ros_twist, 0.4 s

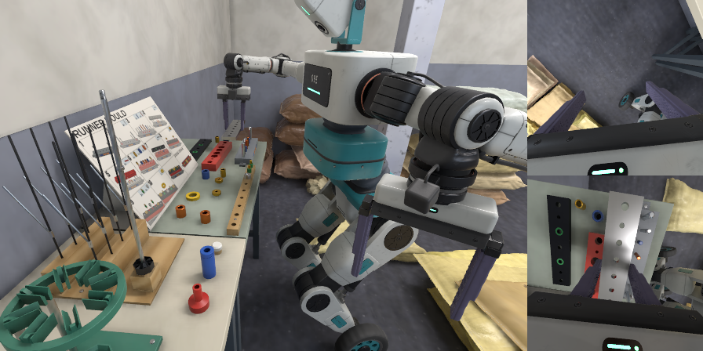R 346 -375 116, 3 -1 -100, -96 27 -3, 56. L 180 519 116, 0 0 -100, 71 -71 0, 128. Base. Camera 450 772 450, -18 -88 -44, -98 19 1

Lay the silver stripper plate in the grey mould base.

right_twist: {linear: {x: -0.109, y: 0.033, z: 0.020}, angular: {x: -0.01, y: -0.02, z: 0.00}}
right_gripper: {position: 0.046}
left_twist: {linear: {x: 0.000, y: 0.000, z: 0.000}, angular: {x: 0.00, y: 0.00, z: 0.00}}
left_gripper: {position: 0.128}
cmd_vel: {linear: {x: 0.000, y: 0.000}, angular: {z: 0.000}}
